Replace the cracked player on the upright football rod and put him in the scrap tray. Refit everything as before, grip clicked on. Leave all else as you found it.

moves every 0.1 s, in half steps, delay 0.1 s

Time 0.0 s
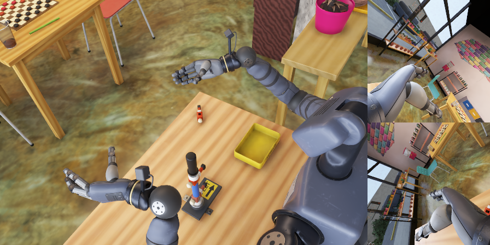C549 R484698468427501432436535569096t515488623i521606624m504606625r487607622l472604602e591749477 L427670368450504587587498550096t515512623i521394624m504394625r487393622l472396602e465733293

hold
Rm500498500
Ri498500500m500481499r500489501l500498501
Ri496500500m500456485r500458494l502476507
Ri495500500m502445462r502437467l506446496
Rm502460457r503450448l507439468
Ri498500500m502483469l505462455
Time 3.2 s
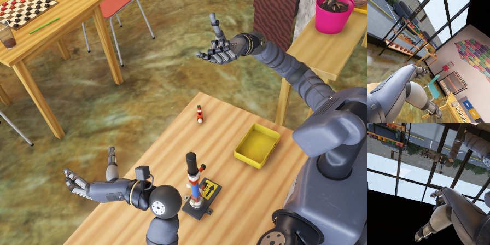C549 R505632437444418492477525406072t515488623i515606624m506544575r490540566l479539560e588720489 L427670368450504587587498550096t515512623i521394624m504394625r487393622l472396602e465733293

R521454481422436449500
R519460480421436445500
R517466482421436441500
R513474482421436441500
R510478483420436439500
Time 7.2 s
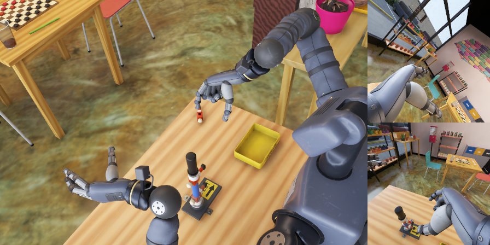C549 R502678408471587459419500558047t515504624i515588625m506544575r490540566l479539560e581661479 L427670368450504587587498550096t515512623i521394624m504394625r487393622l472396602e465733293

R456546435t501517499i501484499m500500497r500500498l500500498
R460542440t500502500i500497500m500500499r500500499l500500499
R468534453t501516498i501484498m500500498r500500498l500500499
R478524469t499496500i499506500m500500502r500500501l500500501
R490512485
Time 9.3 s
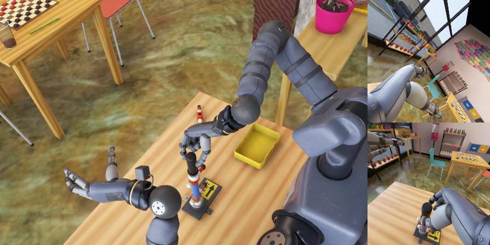C549 R487701387471587460419500559016t515525624i516568625m506544575r490540566l479539559e555660465 L427670368450504587587498550096t515512623i521394624m504394625r487393622l472396602e465733293

Ri500496500
Rt500501500i499500500
Rt501516497i501488497m500500498r500500499l500500499
R500498500t503529491i504476491m500500497r500500497l501500497
R500486500t504537485i506467485m500500497
R498474500t504535485m500500497r500500497l501501497
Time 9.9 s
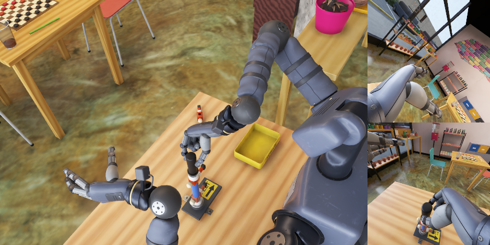C549 R488701387471587460419500559012t515527624i516565625m506544572r490540564l479539558e555660465 L427670368450504587587498550096t515512623i521394624m504394625r487393622l472396602e465733293

R500464500t504536485i505466484m500500497r500500497l501501497
R500460502m500500497r500500497
R501444508m500500497r500500497l500500498
R504436519
R512480546m500500497r500501497l500500498e536504531
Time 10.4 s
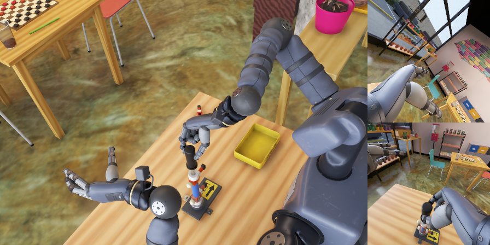C549 R487689388471587460419500559011t515528624i516565625m506544568r491540560l479540554e558656465 L427670368450504587587498550096t515512623i521394624m504394625r487393622l472396602e465733293

R519536571e545534557
R518576575t505535485m500500497l500501498e542554562
R515590567m500500497r499501499e537560556
R514594556e534562549
R515594555e536564545
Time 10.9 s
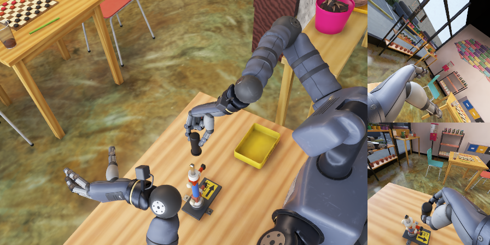C549 R491700403471587460419500559011t515528624i516565625m506544564r490541557l479541551e567666477 L427670368450504587587498550096t515512623i521394624m504394625r487393622l472396602e465733293

R514594556m500501499r500501499l500501500e539564542
R514594556e542562536
R512596556
R513596554
R510598546
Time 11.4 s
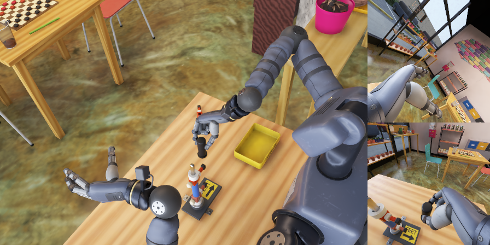C549 R495729420471587459419500559011t515528624i516565625m506545562r490542556l478542551e581687489 L427670368450504587587498550096t515512623i521394624m504394625r487393622l472396602e465733293

R510598534e525558511
R506582517e513544508
R503558506e505534505
R500530502e498522500
R500510500e498506500
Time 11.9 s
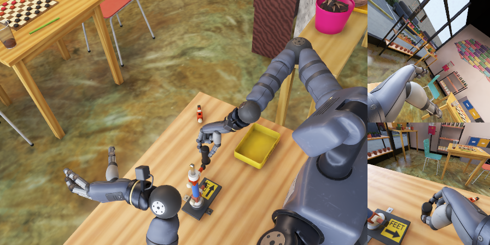C549 R497749426471587459419500559011t515528624i516565625m506545562r490542556l478542551e585698491 L427670368450504587587498550096t515512623i521394624m504394625r487393622l472396602e465733293

Re498498500
hold
hold
R500514500
R502528502498502500500t506535485r500501499
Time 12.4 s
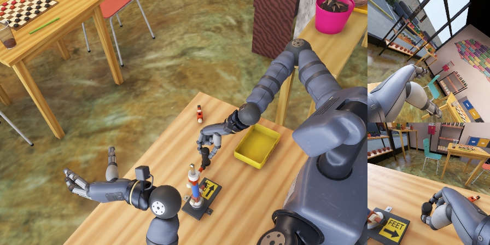C549 R497750426471587460419500559011t515528624i516565625m506545562r490542556l478542551e585699491 L427670368450504587587498550096t515512623i521394624m504394625r487393622l472396602e465733293

R502528502
R500520500
hold
hold
hold
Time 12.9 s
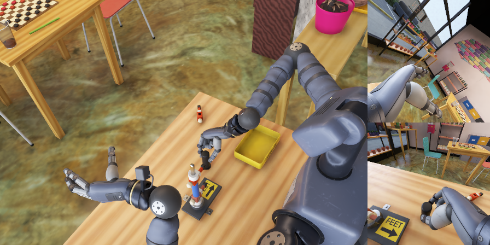C549 R497756426470586459420500559012t517528624i516565625m506545562r490543556l478542551e584702491 L427670368450504587587498550096t515512623i521394624m504394625r487393622l472396602e465733293

hold
Rt501519494i502482494
Rt499500500i500499500
R500498500t500499500i500501500
Rt500498500i500503500
Rt500497500i500503500
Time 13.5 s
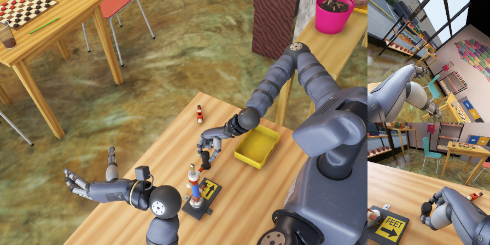C549 R497755426470586459420500559015t517525625i516566625m506545562r490543556l478542551e584702491 L427670368450504587587498550096t515512623i521394624m504394625r487393622l472396602e465733293

R500498500t500492500i500508500m500499503r500499502l500499501
R500486500t499485500i500516500m500499506r500497503l500500503
R500470500i500513500r500498506l500499503
R501450496i499508500m500500506r500499504l501497504e504466503
R501434490m500500506l501498505e500454500
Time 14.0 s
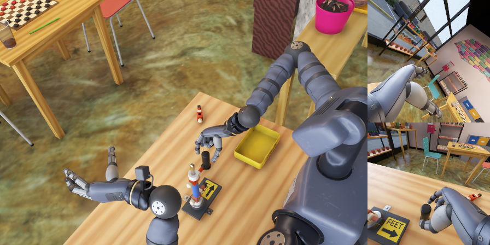C549 R497751426470586459420501559037t516511625i516582625m506544568r490540560l478541554e585699491 L427670368450504587587498550096t515512623i521394624m504394625r487393622l472396602e465733293

R502422474m500500505r500500502e485446494
R499416460m500500503r500500502
R499418445r500500502l500500502
R500422437t499501500r500500502
R501424436500498500500r500500502e450440469
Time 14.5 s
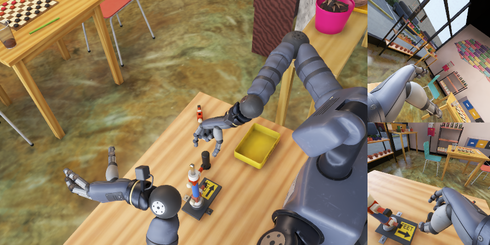C549 R497732418470586459420500560039t516509625i515583626m506544574r490541563l479539559e579687488 L427670368450504587587498550096t515512623i521394624m504394625r487393622l472396602e465733293

R499426435r500500502e453436463
R493430432e447438456
R487440434e446446452
R482462443
R481482459
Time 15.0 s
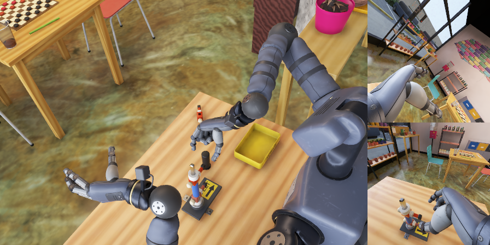C549 R495712398471587459419500559038t515510625i515583626m506544574r490540566l478539560e562669476 L427670368450504587587498550096t515512623i521394624m504394625r487393622l472396602e465733293

R487492480
hold
R500500500
hold
R498502498t500503500i500496500
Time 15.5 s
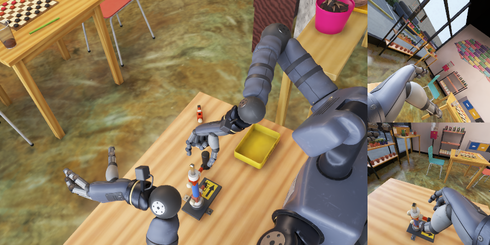C549 R493710394471586459419500559038t515510625i515583626m506544574r490540566l478539560e559668474 L427670368450504587587498550096t515512623i521394624m504394625r487393622l472396602e465733293

R492508487t500504500i500495500
R485514476t500504500
R482524471t500504500i500495500
R480530471t500504500i500495500
R485530478i500495500
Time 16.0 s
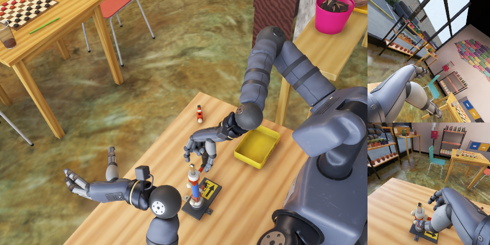C549 R489714389471586459419500559030t515515625i515577626m506544574r490540566l478539560e552670469 L427670368450504587587498550096t515512623i521394624m504394625r487393622l472396602e465733293

R490524486t500504500i500494500
R495514493t500504500i500494500
Rt500504500i500494500
Rt500505500i500494500
Rt500505500i500494500
